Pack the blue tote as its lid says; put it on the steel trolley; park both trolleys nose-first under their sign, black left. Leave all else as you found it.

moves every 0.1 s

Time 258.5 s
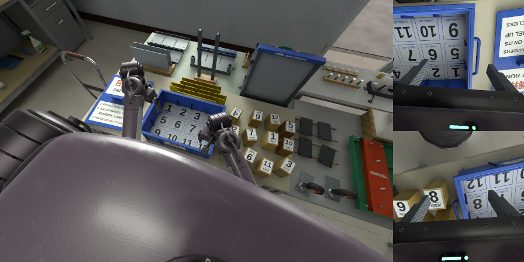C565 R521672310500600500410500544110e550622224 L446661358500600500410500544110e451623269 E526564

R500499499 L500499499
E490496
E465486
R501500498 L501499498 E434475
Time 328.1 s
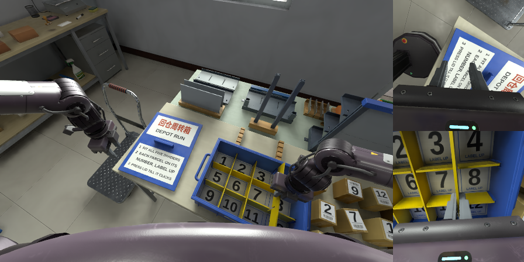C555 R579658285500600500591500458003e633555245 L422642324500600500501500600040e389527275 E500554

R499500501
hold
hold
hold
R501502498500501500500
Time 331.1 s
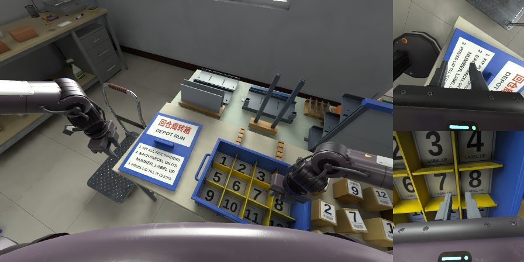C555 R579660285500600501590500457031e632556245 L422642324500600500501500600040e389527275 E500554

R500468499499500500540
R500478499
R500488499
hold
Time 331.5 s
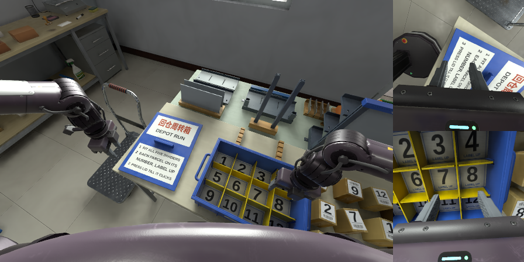C555 R579649285500600500590500457071e633554242 L422642324500600500501500600040e389527275 E500554

hold
hold
hold
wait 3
R500500499 B497497495
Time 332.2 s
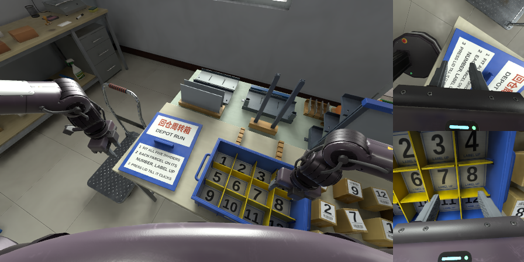C555 R579649285500600500590500457071e633554242 L422642324500600500501500600040e389527275 E500554

B489490482
B478481464
B470474449
B466471443
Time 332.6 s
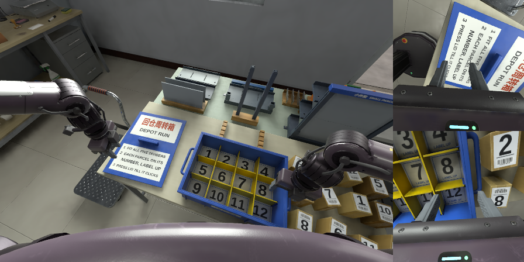C555 R580649283501600499590499457071e632554245 L423642323500600500501500600040e386526272 E500554

B467473447
B474478458
B484487474
R493498504500500499500
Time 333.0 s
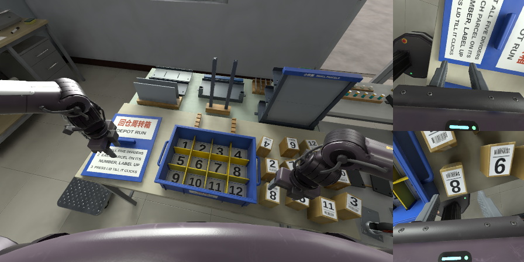C554 R578650286500600500590500457071e630554245 L420642325499600500501500600040e386527277 E500554

hold
hold
hold
hold
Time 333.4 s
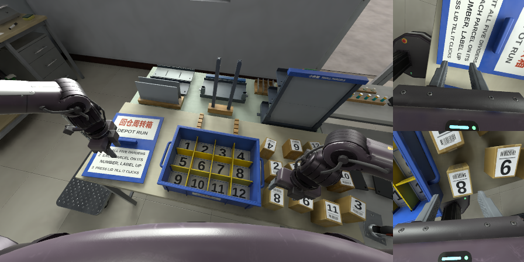C555 R580649284501600500590499457071e634554241 L422643324500600500501500600040e390527274 E500554

R503500495
hold
hold
hold
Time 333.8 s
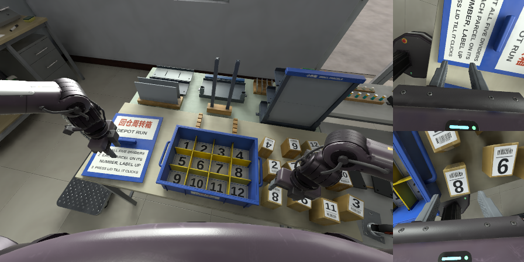C555 R579650285500600500590500457071e633554242 L422642324500600500501500600040e389527275 E500554

hold
R500504499500497500500
R501509498500493500500
R501511499500492500500
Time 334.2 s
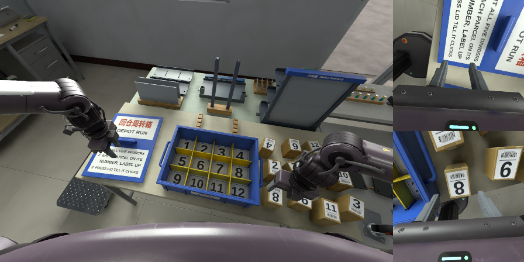C555 R579652285500600500593499463071e633555243 L422642324500600500501500600040e389527275 E500554

R500510500500493500500
R499506500501496500500
hold
hold
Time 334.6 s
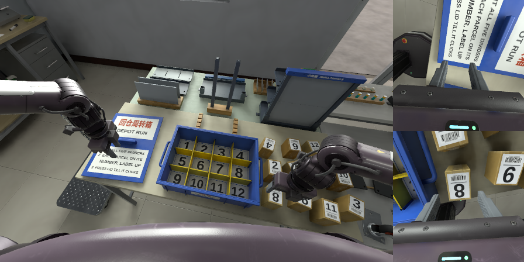C555 R579655285501600500595500468071e633555244 L422642324500600500501500600040e389527275 E500554

hold
R501508499500500501500
R501517499
R501522498
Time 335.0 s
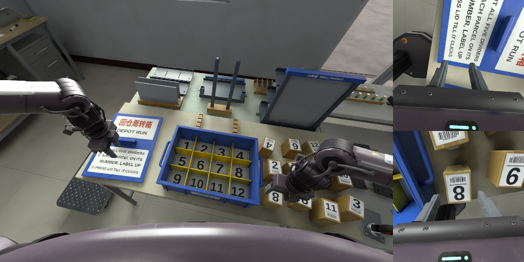C555 R580660285500600500595500468071e633556245 L422642324500600500501500600040e389527275 E500554

R500524499
R499523499
R500518499
R500510498500499500500
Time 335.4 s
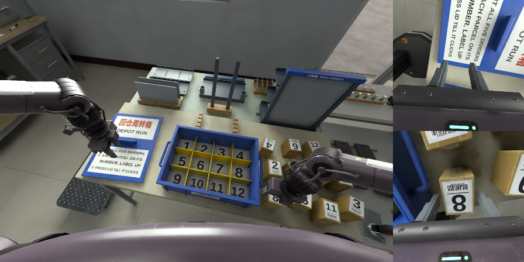C555 R580669284500600500595500468071e632558249 L422642324500600500501500600040e389527275 E500554

hold
hold
R500499500500500500477
R500499500
hold
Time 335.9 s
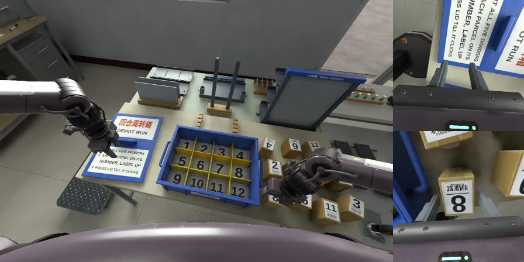C555 R580669285500600500595500469071e632558249 L422642324500600500501500600040e389527275 E500554

hold
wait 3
R500499499500500500495
hold
hold
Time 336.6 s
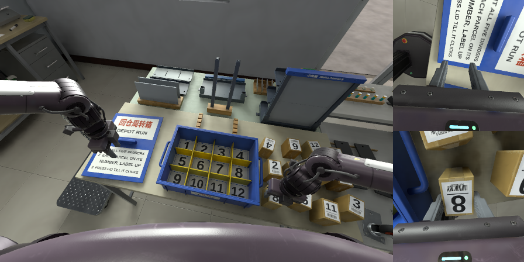C555 R580669284500600499595500469053e632558249 L422642324500600500501500600040e389527275 E500554

hold
R500488499
R500474499
R500461499
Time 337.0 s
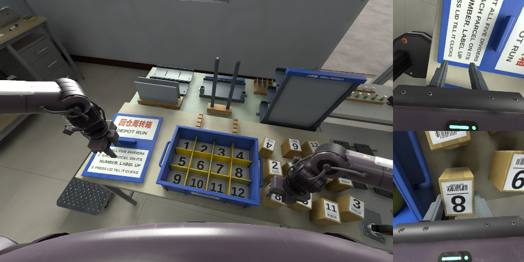C555 R580661284500600500595500469053e632557246 L422642324500600500501500600040e389527274 E500554

R499452499
R498448500
R495451504
R485464515500498500500
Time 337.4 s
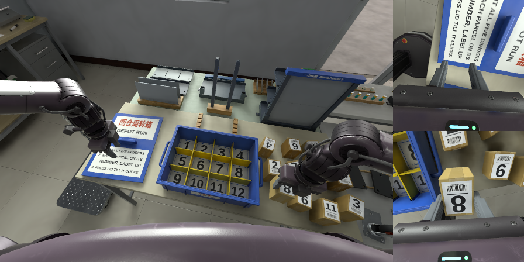C555 R578640287500600500595500469053e633554241 L422642324500600500501500600040e389527275 E500554

R473478527500496500500e491493550
R466491535500496500500e483491563 Le502498502
R463499537500496500500e476487563
R462502535500496500500e470482558 Le500502500
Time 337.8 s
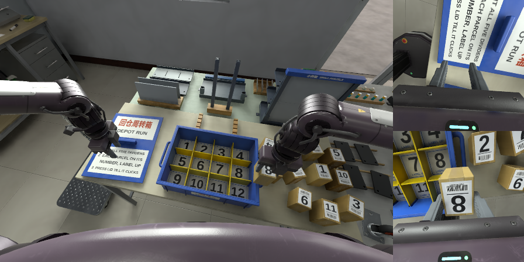C555 R563638301500600499597500475053e626550264 L422643324500600500501500600040e389527275 E500554

R464502533501496500500e466478552
R472501527501497500500e471485538
R479500520501498501500e478493525
R489501509500499501500
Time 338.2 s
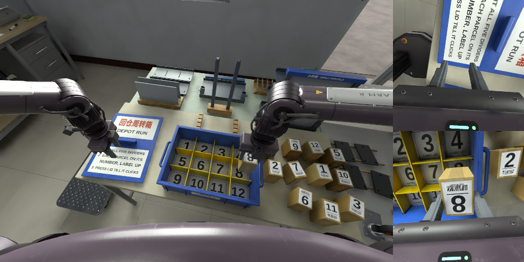C555 R552638313500600500598500479053e615543282 L422642324500600500501500600040e389526274 E500554

R498500502
hold
hold
hold
hold
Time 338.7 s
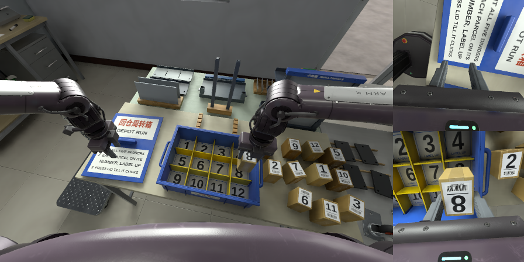C555 R552638313500600500598500479053e614543283 L422642324500600500501500600040e389526274 E500554

R501499499
R502499499
hold
R501499499
hold
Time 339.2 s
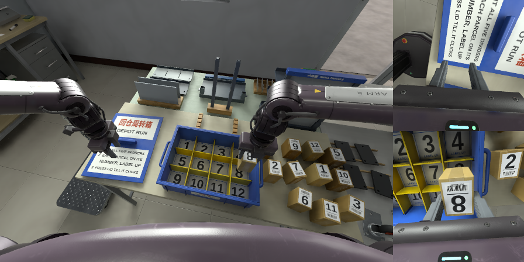C555 R552638313500600500598500479053e614543282 L422642324500600500501500600040e389526274 E500554

hold
R500512499
R500526499501500499500
R500538500
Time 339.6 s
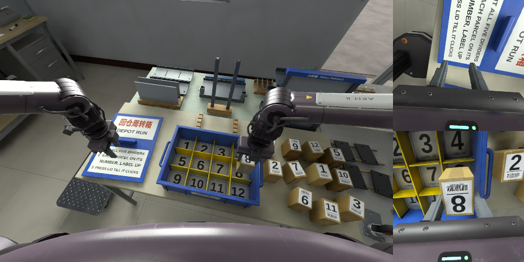C555 R552646313500600500598500479053e613546284 L422642324500600500501500600040e389526274 E500554

R500544500
R501544499
R501539498e493517507
R500528498
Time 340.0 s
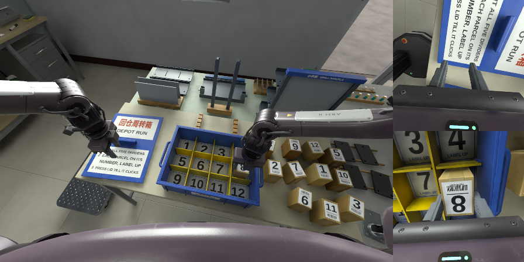C555 R552665313501600500598499479053e609555288 L422643324500600500501500600040e389527274 E500554

R500517499500500501510
R500508499500500500509
hold
R501500499
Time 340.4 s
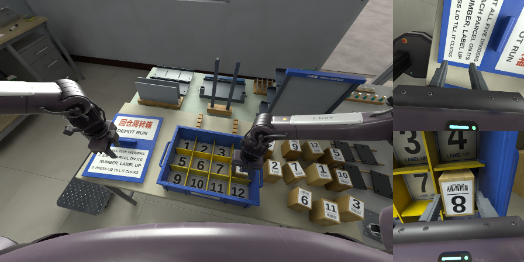C555 R552669313501600500598500479062e608557289 L422643324500600500501500600040e389527275 E500554

hold
hold
hold
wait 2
R500489499
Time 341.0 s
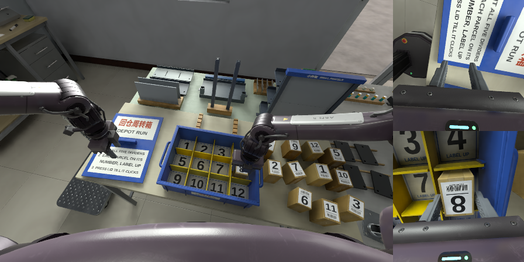C555 R552668313501600500598499479062e608557289 L422643324500600500501500600040e389527274 E500554

R501477500
R504466502500501501500
R509461505500502501510
R520471515500505500500
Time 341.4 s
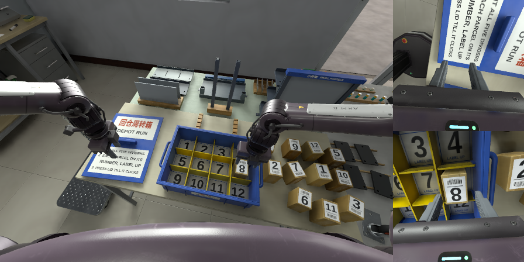C555 R555653316500600501597501477062e613551285 L422643324500600500501500600040e389527275 E500554

R530485524500507500500
R536496528500507500500e504495494
R538502530500507500500
R537504530500507500500
